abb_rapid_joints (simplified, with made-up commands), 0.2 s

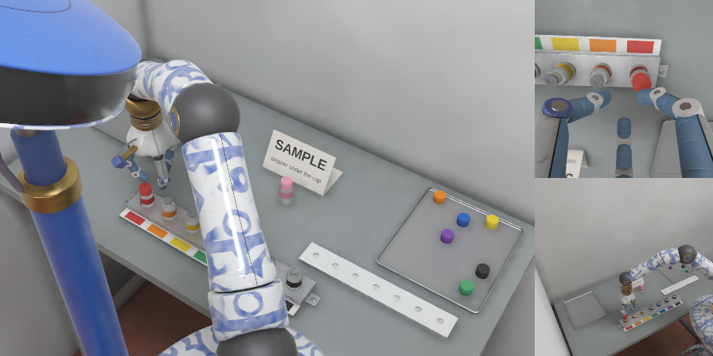R joints -47 47 15 76 -13 59 3, 375 467 103, 1 0 -100, 49 87 0, 35, tips 0 -25 147, 23 13 147, -22 13 147. Torso joints 574. Base. Camera -327 -278 1134, 57 39 -72, 55 -83 0
MoveAbsJ [-47.1,46.9,14.9,75.5,-13.1,59.1,3.3], v10, fine, tool0;
g_MoveTo 35.4;
Set_thumb [0.0,-25.1,146.6];
Set_index [22.5,12.6,147.0];
Set_middle [-22.4,13.4,146.9];
Set_torso [574.5];
Set_base [0.0,0.0,0.0];

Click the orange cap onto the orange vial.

MoveAbsJ [-41.1,43.3,15.8,80.1,-13.6,58.4,-4.8], v300, fine, tool0;
g_MoveTo 35.0;
Set_thumb [0.0,-24.8,146.6];
Set_index [22.5,12.6,146.3];
Set_middle [-22.2,13.2,146.2];
Set_base [0.0,-0.1,0.0];
